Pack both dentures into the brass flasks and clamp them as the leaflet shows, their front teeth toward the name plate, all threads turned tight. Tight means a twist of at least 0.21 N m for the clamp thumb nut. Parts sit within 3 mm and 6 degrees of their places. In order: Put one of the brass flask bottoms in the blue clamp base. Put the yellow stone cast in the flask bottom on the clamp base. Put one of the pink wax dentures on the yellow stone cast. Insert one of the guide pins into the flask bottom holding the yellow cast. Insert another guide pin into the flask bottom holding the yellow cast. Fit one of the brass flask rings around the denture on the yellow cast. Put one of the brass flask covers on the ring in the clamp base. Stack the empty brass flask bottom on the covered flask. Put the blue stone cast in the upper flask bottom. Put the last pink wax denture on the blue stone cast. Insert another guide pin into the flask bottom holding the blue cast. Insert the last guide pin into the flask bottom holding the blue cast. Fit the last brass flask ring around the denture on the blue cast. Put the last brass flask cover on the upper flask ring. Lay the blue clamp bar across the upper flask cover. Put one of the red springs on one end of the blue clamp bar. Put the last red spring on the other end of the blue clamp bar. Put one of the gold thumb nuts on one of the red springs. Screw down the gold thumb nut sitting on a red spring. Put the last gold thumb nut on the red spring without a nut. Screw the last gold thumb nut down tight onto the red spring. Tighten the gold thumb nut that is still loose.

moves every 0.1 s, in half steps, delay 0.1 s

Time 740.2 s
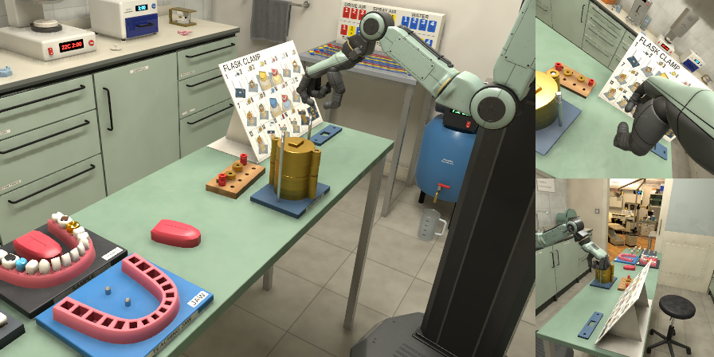C528 R542615566500600493415504552013t522534629i523579630m508552589r487548580e633585506

R514514531503500500500
R514514533
R514516536
R516518542501502501500
R522524555503502500500
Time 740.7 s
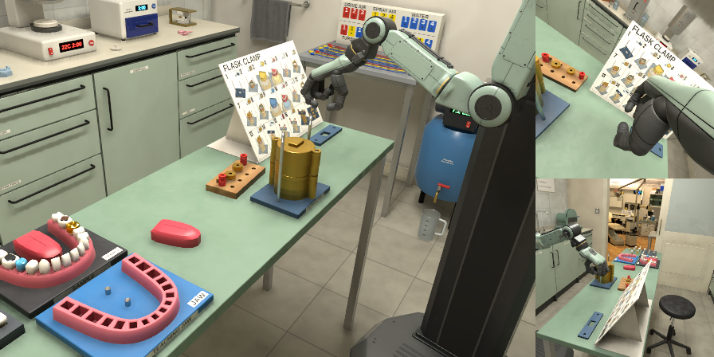C528 R546619575499600494415503553013t522534629i523579630m508552589r487548580e633585508

R530532570503502500500
R535536581504502502500
R536538588
R537540590504502502500
R538542587
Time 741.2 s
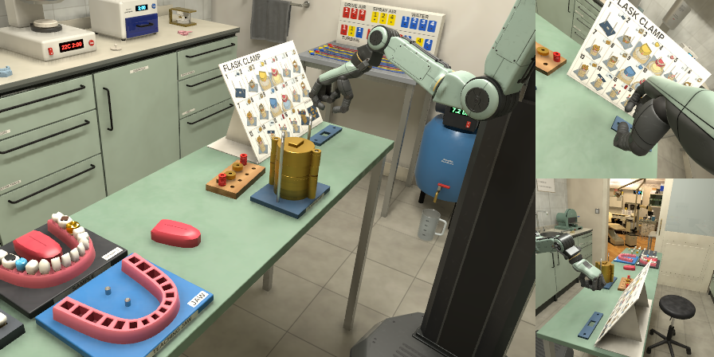C528 R555629597498600496416501554013t522534629i523579630m508552589r487548580e632584515

R535550584506502500500
R531556577
R524570554
R514578533
R508566515
